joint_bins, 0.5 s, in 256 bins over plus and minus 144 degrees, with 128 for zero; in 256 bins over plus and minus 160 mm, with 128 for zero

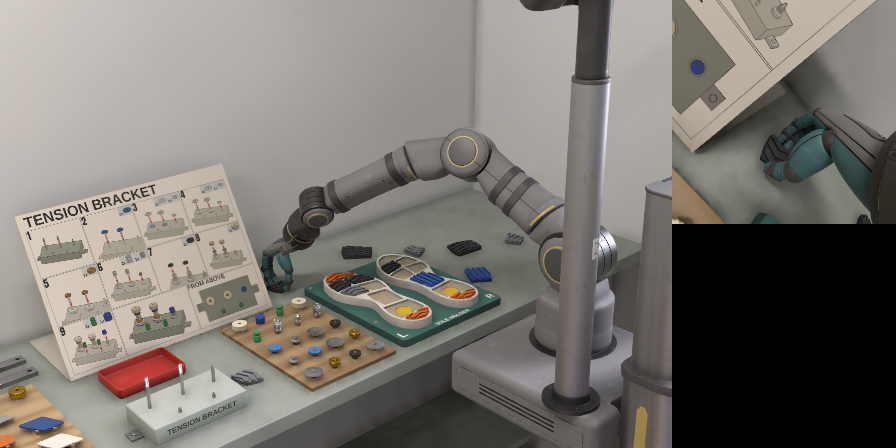R joints -3 52 33 73 -63 35 56, 619 232 14, 0 1 -100, 99 12 0, 29, tips 13 18 104, 17 60 105, 3 58 105. Torso joints 511. Base. Camera -843 1228 844, 73 -57 -37, -63 -78 -4

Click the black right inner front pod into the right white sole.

130 118 125 135 129 135 143 44 128 128 128 128 128 128 128 128 128 127 128 128 128
